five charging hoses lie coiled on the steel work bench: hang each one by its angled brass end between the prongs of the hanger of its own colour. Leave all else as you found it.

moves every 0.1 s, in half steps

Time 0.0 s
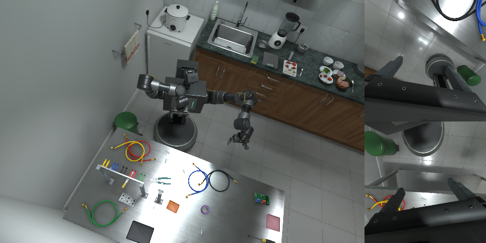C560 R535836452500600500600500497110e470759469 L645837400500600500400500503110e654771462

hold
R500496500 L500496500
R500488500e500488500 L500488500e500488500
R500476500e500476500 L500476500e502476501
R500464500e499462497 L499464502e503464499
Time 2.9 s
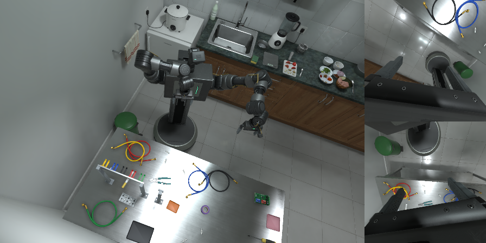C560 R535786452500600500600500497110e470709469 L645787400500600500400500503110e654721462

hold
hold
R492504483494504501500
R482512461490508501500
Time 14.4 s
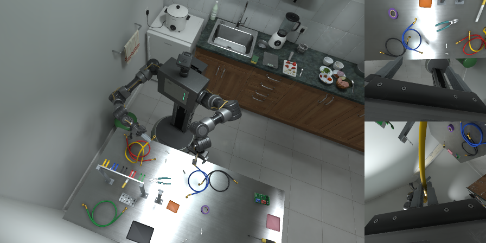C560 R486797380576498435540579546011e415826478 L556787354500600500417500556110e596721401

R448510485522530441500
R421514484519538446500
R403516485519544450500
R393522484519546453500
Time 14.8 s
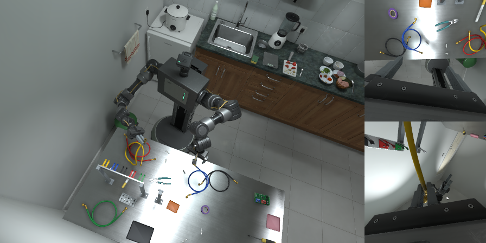C560 R473800377556483419575551541011e419842486 L555787354500600500417500556110e596721401

R390524480519548458500
R389526474518552459500
R388528472519554462500
R388530469517556464500
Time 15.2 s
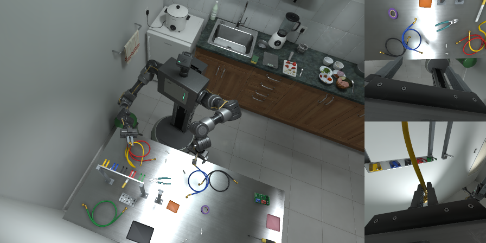C560 R452805372521483404596523517011e424852490 L555787354500600500417500556110e596721401

R392532466517556468500
R395534461518554471500
R402532457516550474500
R425522454511536481500
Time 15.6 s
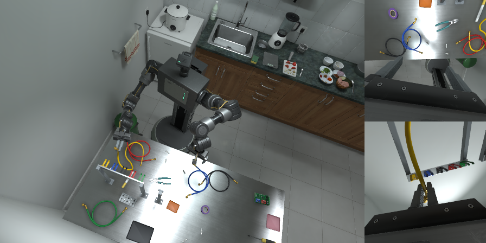C560 R431811365485493401599503484011e433855486 L555787354500600500417500556110e597721401

R451514458509524489500
R475504473
hold
hold
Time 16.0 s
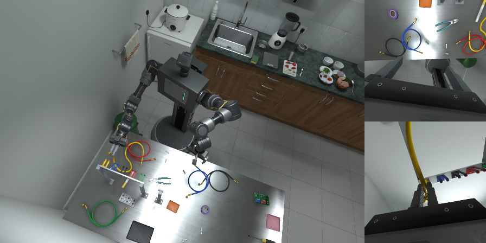C560 R424813360474498403597498474011e436853481 L555787354500600500417500556110e596721401

R503496499
hold
R501498498500500500500
hold
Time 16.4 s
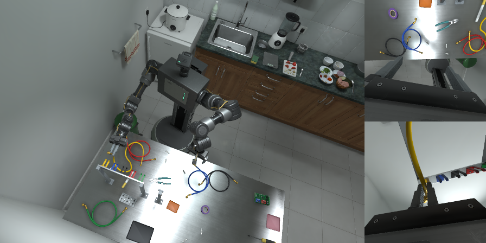C560 R424813360474498403597499474011e436853480 L555787354500600500417500556110e596721401

R498498492
R494498475
R489496460
R487496452
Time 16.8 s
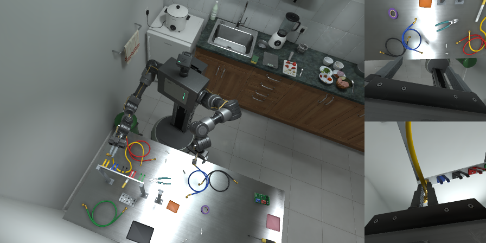C560 R423813356474498403597498474011e436850477 L555787354500600500417500556110e596721401

R486498454
R488500462
R488498469
R492500471
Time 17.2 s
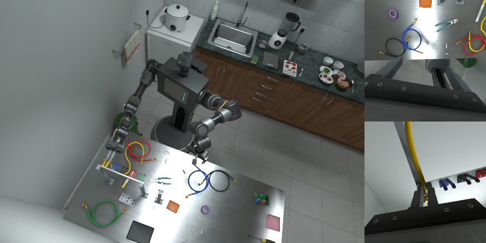C560 R421813348474498403597498474011e438845472 L555787354500600500417500556110e596721401

R492500474
R492508479
R497512486
R499516494
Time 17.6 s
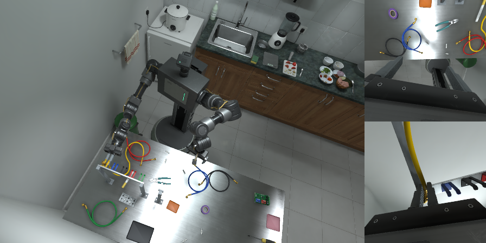C560 R419814343474498403597498474011e438842469 L555787354500600500417500556110e596721401

R502516501
hold
hold
R500500500500500500500
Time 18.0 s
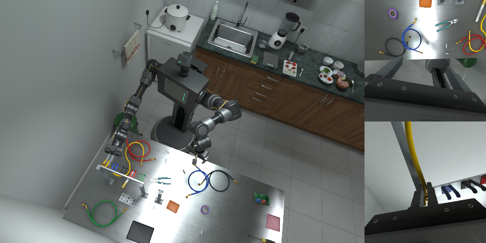C560 R419816343474498403597499474011e439843470 L555787354500600500417500556110e597721401

hold
hold
R500502500500500500540
hold
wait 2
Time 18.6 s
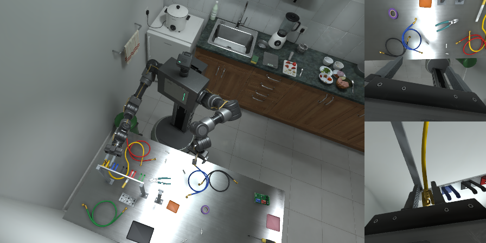C560 R419816343474498403597499474037e439843470 L555787354500600500417500556110e597721401

R499498502
hold
R500496500
R507488500
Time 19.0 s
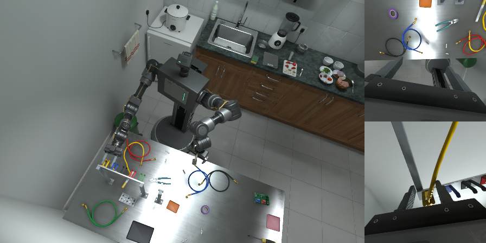C560 R419816343474498403597499474051e439843470 L555787354500600500417500556110e596721401

R516478505
R519480526
R519492549
R522502572500498500500
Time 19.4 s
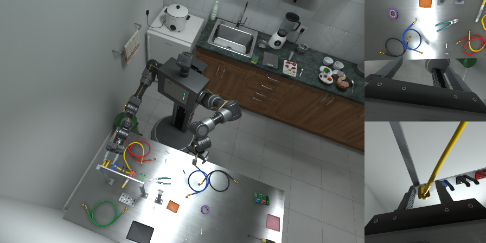C560 R423813348474498403597499474051e439846472 L556787354500600500417500556110e596721401

R522508586501494503500
R521524595505482510500e456548583
R517542599510470518500e431534601
R507558591517460522500
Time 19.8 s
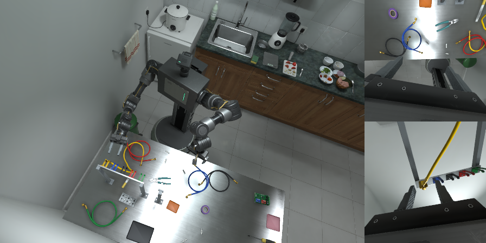C560 R427817365484500401599505484051e431855487 L556787354500600500417500556110e597721401

R502566581520456524503
R501572575529454525500
R503574572536458525500
R503572572545464523500
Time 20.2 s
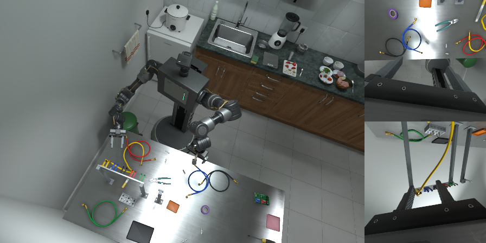C560 R428830380510516402597521513054e416851502 L555787354500600500417500556110e597721401

R503572572551470520500
R502566574555476517500
R502564574558482517500
R500562573561488516500e457412478
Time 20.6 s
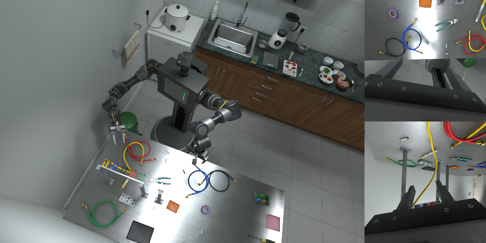C560 R429843393521549416590524537054e404838505 L555787354500600500417500556110e597721401

R500560573562492514500e460404473
R499556574562498514500e466396467
R498552576562502514500e476394462
R499548574562506514500e483380455
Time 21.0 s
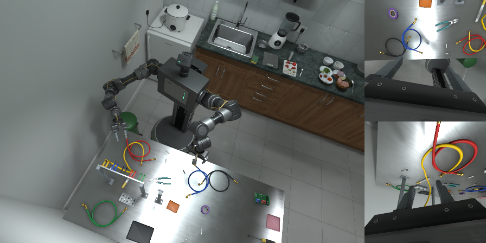C560 R429854407517579441587516547054e398821500 L555787354500600500417500556110e596721401

R499548574563510513500e490372454
R497550573563514513500e504374448
R499554570560516513500e521390435
R500566561557516514500e537428429
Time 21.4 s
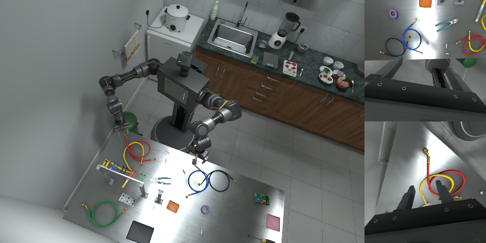C560 R429864421507597476590505543054e398798490 L555787354500600500417500556110e597721401

R503576549549512511500e544464428
R504572528533508508500e537488443
R504560509518504504500e529498464
R503536499e516502477
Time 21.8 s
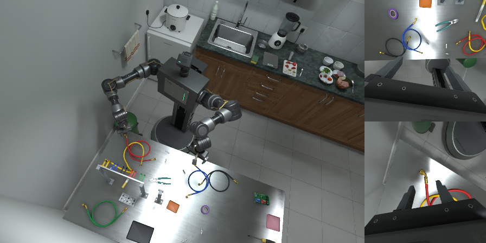C560 R430877427500600500592500538054e405794480 L555787354500600500417500556110e597721401

Re507502493
hold
hold
hold
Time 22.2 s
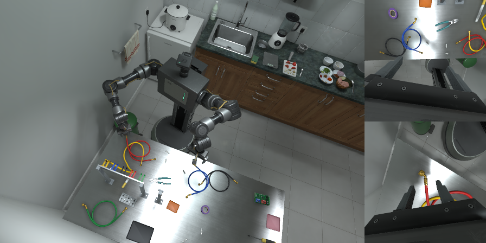C560 R430879427500600501593500538054e406794479 L555787354500600500417500556110e596722402

hold
R504514493500502500488e507496488
R507528485500504500475e515496479
R507542481499506502500e521496478
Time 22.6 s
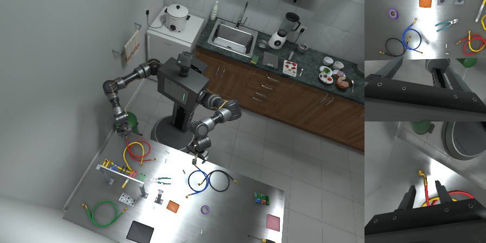C560 R431881426500600501593500537043e407793477 L555787354500600500417500556110e597721401

R504548482499506502484e520508479
R504544486e517512480
R502538492
R502522497
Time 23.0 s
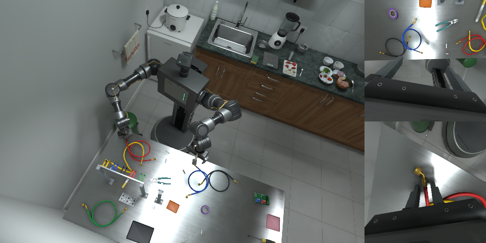C560 R431890423499600501594500535027e411795473 L555787354500600500417500556110e597721401

R500510500
hold
R500500500500500500474
hold
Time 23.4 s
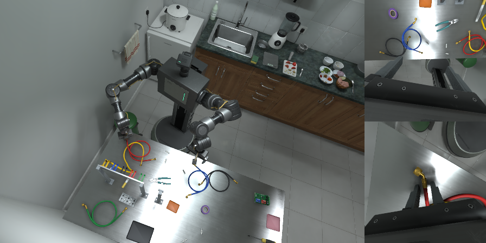C560 R431891423499600501594500535026e411796473 L555787354500600500417500556110e596721401

hold
hold
hold
hold
R501478498
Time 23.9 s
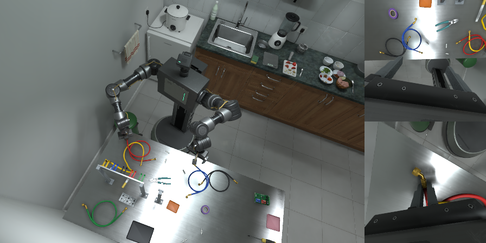C560 R431891423499600501594500535011e411796473 L555787354500600500417500556110e597721401

R507452497496496502500e496458502
R521416489489488503500e493426507
R537394483481480505500e498414508
R553380471474472508500e497414512
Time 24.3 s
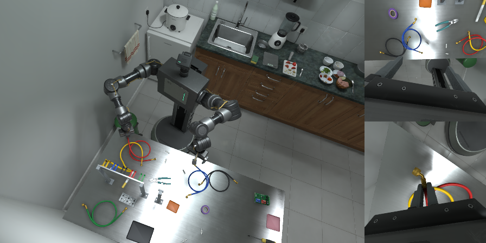C560 R436874420497600492590506542011e410785474 L555787354500600500417500556110e596721401

R564378464469464509500e503420511
R572382460468460511500e511426505
R577384455467458508500e518428502
R580388453470458507500
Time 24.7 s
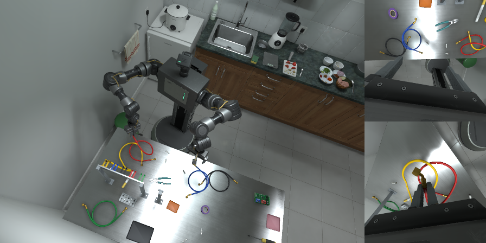C560 R450852412496595470576523561011e412770475 L555787354500600500417500556110e597721401

R581388451471458508500
R584390451476458509500
R586390447478456510500
R588390444480456509500
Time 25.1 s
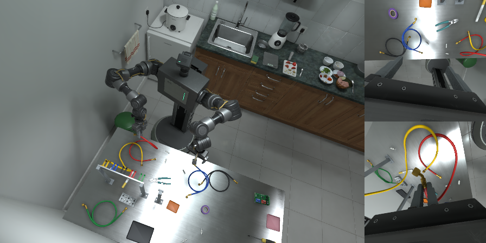C560 R466831402501589454554538575011e419758473 L555787354500600500417500556110e597721401

R589392439482458510500e559438484
R586396436484458514500
R581400430483458520500
R571406422482458529500
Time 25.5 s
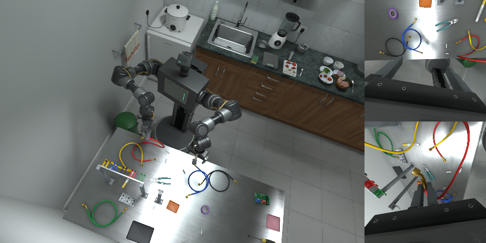C560 R482811389506584446526551582011e432747469 L555787354500600500417500556110e597721401

R559414414480460537500
R545430408480464544500
R531442404477468549500
R516456404475468553500
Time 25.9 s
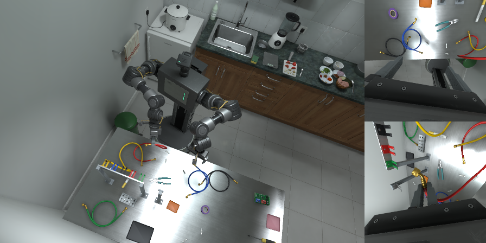C560 R490798372496577436489563577011e452739464 L555787354500600500417500556110e597721401

R507466408472464553500
R500478416471460548500
R494486426469454542500
R488498436469448535500
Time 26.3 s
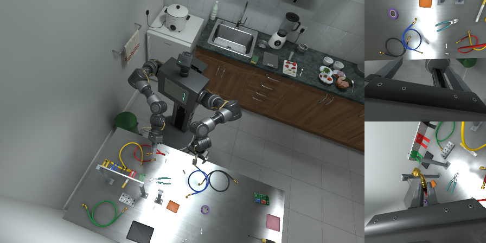C560 R491794356494562422450566556011e461740460 L556787354500600500417500556110e597721401

R483506447470444531500
R478518456470442531500
R473524464468444532500
R466534472467454538500e442538502
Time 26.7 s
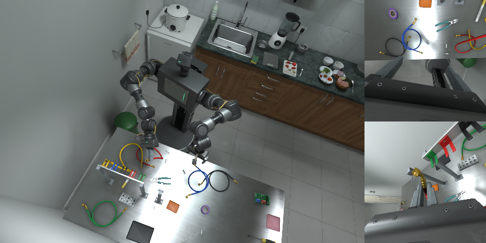C560 R487797347513546412422559519011e449747460 L555787354500600500417500556110e597721401

R460538478463468545500
R455542486460488550500
R452544494459504552500e476550485
R451540500457520551500e482560480
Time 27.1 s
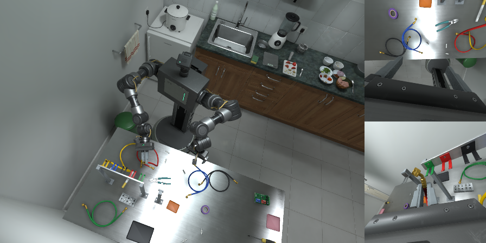C560 R479804345507526404405532502011e443753459 L556787354500600500417500556110e596721401

R450540502458528549500e488574474
R452536499460530546500e502578471
R456532492465528542500e511578471
R461524483471522532500e518568474
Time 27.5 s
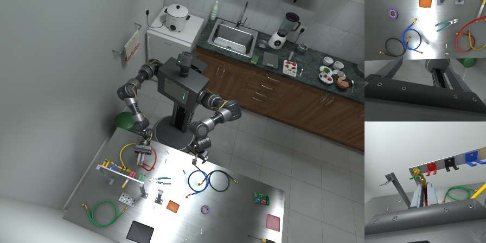C560 R469811344484501401401505516011e442767454 L555787354500600500417500556110e597721401

R470514477480514521500e517554480
R483506482489506510500e509532489
hold
hold
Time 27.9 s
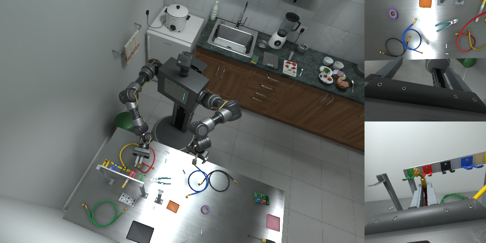C560 R466812341480493402402499520011e444775452 L555787354500600500417500556110e597721401

R500500500500500500500
R500500500
hold
hold
R492496486e499514497
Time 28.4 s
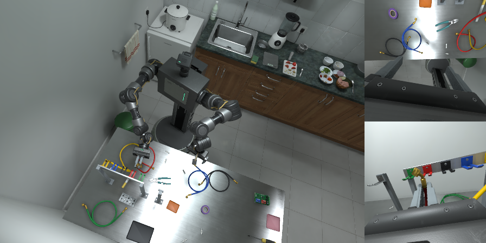C560 R466813341480493402402499520011e444775451 L555787354500600500417500556110e597721401

R488496469e498530496
R483496459e500544493
R485498460e501542494
R486498466
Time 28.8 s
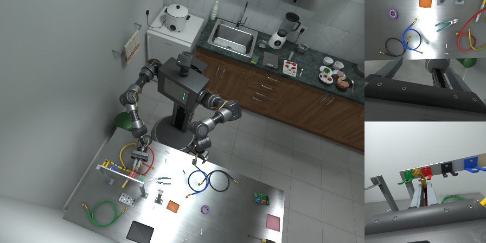C560 R464812334480493402402499520011e444782451 L555787354500600500417500556110e597721401

R488498469
R491496473
R491500473e517526492
R491506476e509530494
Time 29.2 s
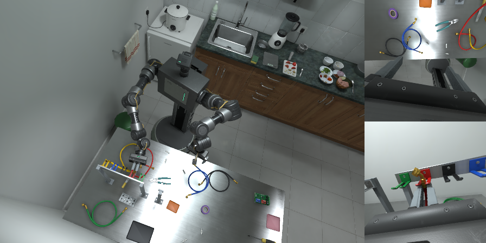C560 R462812328480493402402499520011e447786449 L555787354500600500417500556110e597721401

R493510481e508532495
R496516491e505528496
R498516496e504522500
R500512500e501518498
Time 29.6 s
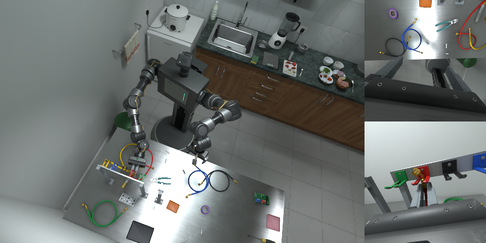C560 R461815326480493402402499520011e448791448 L555787354500600500417500556110e597721401

hold
hold
hold
hold
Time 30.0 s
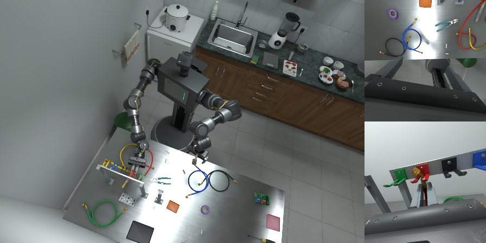C560 R461815326480493402402499520011e448793448 L555787354500600500417500556110e597721401

R500498500500500500540
hold
hold
hold
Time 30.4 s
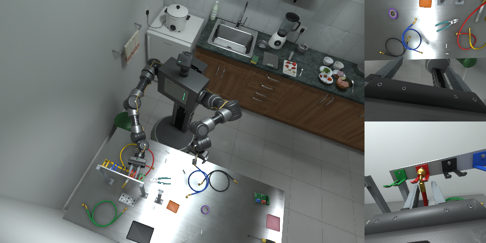C560 R461815326480493402402499520039e448793448 L555787354500600500417500556110e597721401

hold
hold
R501496510 L500510496501504503490
R505486526 L503528488502510504500
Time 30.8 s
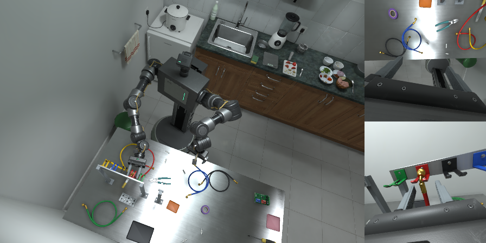C560 R461815326480493402402499520051e448792449 L555787354500600500418500557110e597721401

R509480555502500501500 L507556474503518507479
R515486587503496499500 L509584459504526512500
R509490608510486495500 L512606449505530515489
R494490613518474490500 L515616446502532515500
